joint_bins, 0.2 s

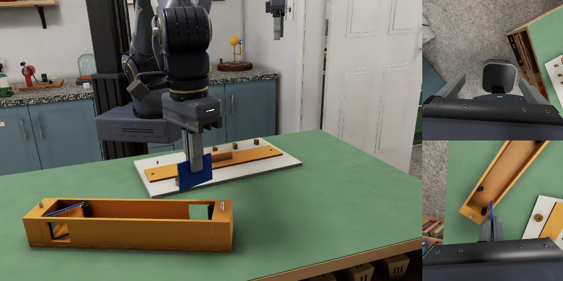R joints 35 35 -31 62 8 70 67, 363 -657 132, 0 1 -100, -79 61 0, 3. L joints -27 18 -3 89 -18 82 28, 428 124 292, 0 0 -100, 0 -100 0, 110. Torso joints 471. Base. Camera 560 -1198 379, -27 90 -34, 96 27 -5

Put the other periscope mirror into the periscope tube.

142 146 132 98 134 139 120 0 128 128 128 128 128 128 128 255 128 128 128 128
